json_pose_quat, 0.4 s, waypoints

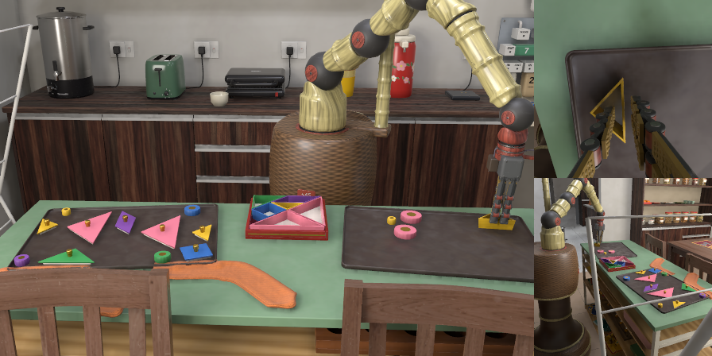R 345 579 51, -7 -2 -100, 97 21 -7, 22. Base. Camera 1829 484 675, -87 -33 -36, -35 94 0
{"arm": {"position": [0.345, 0.579, 0.051], "rotation": [0.021, -0.628, -0.778, 0.030], "gripper": 0.022}, "base": [0.000, 0.000, 0.000]}

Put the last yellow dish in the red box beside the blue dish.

{"arm": {"position": [0.346, 0.579, 0.044], "rotation": [0.023, -0.629, -0.776, 0.031], "gripper": 0.000}}
